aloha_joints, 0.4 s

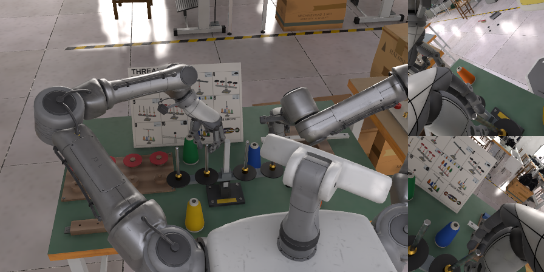R joints 118 62 -109 138 65 -68 110, 553 -114 224, -1 -2 -100, 100 -6 -1, 17, tips 16 34 134, 26 67 135, 7 67 135, -11 43 71. L joints 104 61 -88 105 141 -62 -58, 556 100 226, 0 3 -100, 37 93 2, 17, tips 16 -34 134, 26 -67 135, 7 -68 135, -11 -43 71. Torso joints 560. Base. Camera -358 210 1028, 76 -9 -64, -12 -99 -1
[1.820, 1.056, -1.543, 1.831, 2.463, -1.076, -1.014, 0.17, 0.016, -0.034, 0.134, 0.026, -0.067, 0.135, 0.007, -0.068, 0.135, -0.011, -0.043, 0.071, 2.062, 1.082, -1.900, 2.414, 1.132, -1.180, 1.918, 0.16, 0.016, 0.034, 0.134, 0.026, 0.067, 0.135, 0.007, 0.067, 0.135, -0.011, 0.043, 0.071, 0.560, 0.000, 0.000, 0.000]

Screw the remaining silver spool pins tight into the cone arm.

[2.112, 1.156, -1.950, 2.152, 2.098, -0.509, -0.164, 0.17, 0.016, -0.034, 0.135, 0.026, -0.067, 0.135, 0.007, -0.067, 0.135, -0.011, -0.043, 0.072, 2.015, 1.243, -1.926, 2.364, 1.182, -0.708, 1.132, 0.16, 0.016, 0.034, 0.134, 0.026, 0.068, 0.135, 0.007, 0.068, 0.135, -0.011, 0.043, 0.072, 0.559, 0.000, 0.000, 0.000]
